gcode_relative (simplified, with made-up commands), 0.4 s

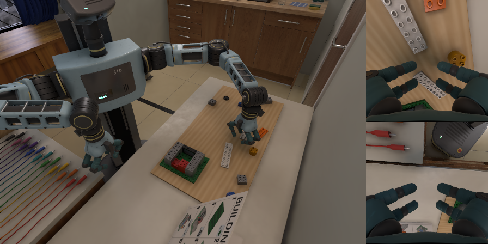R 385 -133 877, 0 0 -100, -50 86 0, 32, tips 19 -24 109, 19 24 109, -19 24 109, -19 -24 109. L 522 378 800, 1 -6 -100, 100 -1 1, 32, tips 19 24 109, 19 -24 109, -19 -24 109, -19 24 109. Base. Camera 870 -124 1451, -61 38 -69, 54 84 -2

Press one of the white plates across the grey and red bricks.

T1 G91 G1 X-0.1 Y0.3 Z0.1 A0.0 B0.0 C0.0 S32.4
T2 G91 G1 X-10.2 Y23.5 Z-4.5 A-8.8 B-1.0 C15.9 S32.1
